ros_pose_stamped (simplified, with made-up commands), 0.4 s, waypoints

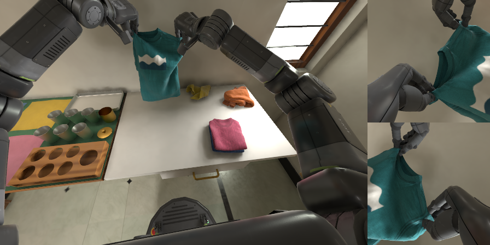R 688 -83 1206, 72 6 -70, 58 51 64, 0, tips 14 38 123, 22 50 126, 3 48 126, -13 47 122, -28 49 110. L 691 108 1237, 69 12 -72, -57 69 -44, 0, tips 15 -45 124, 22 -57 127, 4 -49 127, -13 -47 122, -28 -49 109. Base. Head -8 48. Camera 91 -11 1381, 63 -9 -77, -14 -99 1
right_pose: {position: {x: 0.6880, y: -0.0829, z: 1.2061}, orientation: {x: 0.445, y: 0.806, z: 0.215, w: 0.326}}
right_gripper: {position: 0.0000}
right_thumb: {thumb_x: 0.0138, thumb_y: 0.0383, thumb_z: 0.1226}
right_index: {index_x: 0.0219, index_y: 0.0504, index_z: 0.1257}
right_middle: {middle_x: 0.0030, middle_y: 0.0482, middle_z: 0.1262}
right_ring: {ring_x: -0.0126, ring_y: 0.0469, ring_z: 0.1217}
right_little: {little_x: -0.0276, little_y: 0.0491, little_z: 0.1096}
left_pose: {position: {x: 0.6910, y: 0.1079, z: 1.2373}, orientation: {x: -0.382, y: 0.844, z: -0.096, w: 0.365}}
left_gripper: {position: 0.0000}
left_thumb: {thumb_x: 0.0151, thumb_y: -0.0448, thumb_z: 0.1238}
left_index: {index_x: 0.0217, index_y: -0.0568, index_z: 0.1273}
left_middle: {middle_x: 0.0036, middle_y: -0.0494, middle_z: 0.1268}
left_ring: {ring_x: -0.0128, ring_y: -0.0468, ring_z: 0.1219}
left_little: {little_x: -0.0275, little_y: -0.0491, little_z: 0.1091}
base: {forward: 0.0000, left: 0.0000, turn_left: 0.000}
head: {pan: -0.140, tilt: 0.837}

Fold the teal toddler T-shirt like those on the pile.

right_pose: {position: {x: 0.7227, y: -0.0837, z: 1.2077}, orientation: {x: 0.448, y: 0.795, z: 0.221, w: 0.343}}
right_thumb: {thumb_x: 0.0207, thumb_y: 0.0760, thumb_z: 0.1016}
right_index: {index_x: 0.0182, index_y: 0.0240, index_z: 0.1117}
right_middle: {middle_x: 0.0057, middle_y: 0.0341, middle_z: 0.1180}
right_ring: {ring_x: -0.0126, ring_y: 0.0473, ring_z: 0.1216}
right_little: {little_x: -0.0275, little_y: 0.0490, little_z: 0.1096}
left_pose: {position: {x: 0.7268, y: 0.1074, z: 1.2398}, orientation: {x: -0.397, y: 0.827, z: -0.092, w: 0.386}}
left_thumb: {thumb_x: 0.0212, thumb_y: -0.0851, thumb_z: 0.0978}
left_index: {index_x: 0.0187, index_y: -0.0260, index_z: 0.1120}
left_middle: {middle_x: 0.0054, middle_y: -0.0342, middle_z: 0.1180}
left_ring: {ring_x: -0.0128, ring_y: -0.0476, ring_z: 0.1219}
left_little: {little_x: -0.0275, little_y: -0.0493, little_z: 0.1090}
base: {forward: -0.0001, left: 0.0001, turn_left: 0.000}
